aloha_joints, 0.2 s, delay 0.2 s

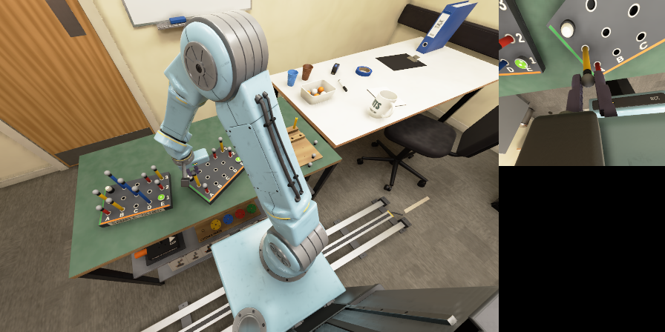R joints -15 27 15 122 -23 37 30, 436 190 131, 1 0 -100, 1 -100 0, 17. Torso joints 481. Camera 6 153 698, 52 -25 -81, -43 -90 0
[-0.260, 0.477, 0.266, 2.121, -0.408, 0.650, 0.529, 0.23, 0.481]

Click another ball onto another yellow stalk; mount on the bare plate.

[-0.259, 0.496, 0.265, 2.123, -0.403, 0.632, 0.532, 0.00, 0.481]
